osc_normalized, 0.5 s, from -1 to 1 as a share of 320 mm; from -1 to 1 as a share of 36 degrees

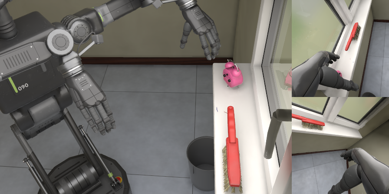R 430 73 205, 0 0 -100, 100 0 0, 96, tips 15 -12 123, 21 106 124, 4 106 125, -13 107 122, -28 104 102. L 392 480 198, 0 0 -100, -100 0 0, 96, tips 37 0 125, 22 -110 122, 4 -111 125, -13 -109 121, -28 -104 102. Camera 1033 -142 867, -60 37 -70, 61 79 -10

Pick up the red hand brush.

[0.000, 0.000, 0.000, 0.000, 0.000, 0.000, -1.00, 0.000, 0.000, 0.000, 0.000, 0.000, 0.000, 0.000, 0.000, 0.000, 0.000, 0.000, 0.000, 0.000, 0.000, 0.000, 0.000, 0.000, 0.000, 0.000, 0.000, 0.000, 0.41, -0.012, -0.222, -0.129, 0.010, -0.053, -0.044, 0.001, -0.088, -0.056, -0.015, -0.085, -0.057, -0.030, -0.040, -0.035]
